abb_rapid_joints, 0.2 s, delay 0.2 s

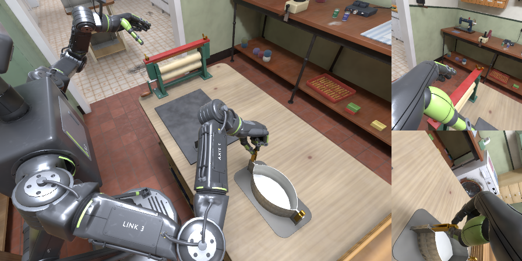R joints 70 45 -63 105 34 -94 42, 563 -265 147, 6 -37 -93, 100 -1 8, 0, tips 15 38 124, 16 57 125, 7 44 66, -10 41 59, -22 41 54. L joints 46 69 -5 134 52 -96 101, 453 338 349, 65 -35 -67, -59 -79 -16, 96, tips 15 12 123, 21 -106 124, 4 -106 125, -13 -107 122, -28 -104 102. Torso joints 366. Base. Camera 255 -518 691, 26 60 -76, 87 -49 -9
T_ROB_R: MoveAbsJ [70.5,44.5,-63.4,104.8,34.1,-94.0,41.8], vmax, fine, tool0;
T_ROB_R: g_MoveTo 0.0;
T_ROB_R: Set_thumb [15.2,37.7,124.5];
T_ROB_R: Set_index [16.3,56.7,125.3];
T_ROB_R: Set_middle [6.7,43.7,66.5];
T_ROB_R: Set_ring [-9.9,41.4,59.3];
T_ROB_R: Set_little [-21.8,40.7,53.9];
T_ROB_L: MoveAbsJ [46.1,68.8,-4.7,133.9,51.6,-96.0,100.7], vmax, fine, tool0;
T_ROB_L: g_MoveTo 96.0;
T_ROB_L: Set_thumb [15.0,12.0,123.1];
T_ROB_L: Set_index [21.1,-105.7,124.2];
T_ROB_L: Set_middle [4.0,-106.2,125.3];
T_ROB_L: Set_ring [-12.6,-106.9,121.5];
T_ROB_L: Set_little [-28.2,-104.4,102.2];
Set_torso [365.6];
Set_base [0.0,0.0,0.0];

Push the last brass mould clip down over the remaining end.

T_ROB_R: MoveAbsJ [69.5,44.3,-63.9,104.5,33.4,-93.6,42.1], vmax, fine, tool0;
T_ROB_R: g_MoveTo 0.5;
T_ROB_R: Set_thumb [16.0,43.4,122.9];
T_ROB_R: Set_index [17.2,51.8,123.7];
T_ROB_R: Set_middle [6.7,43.7,66.3];
T_ROB_R: Set_ring [-10.0,41.5,59.0];
T_ROB_R: Set_little [-21.2,40.4,54.3];
Set_base [0.1,0.0,0.0];
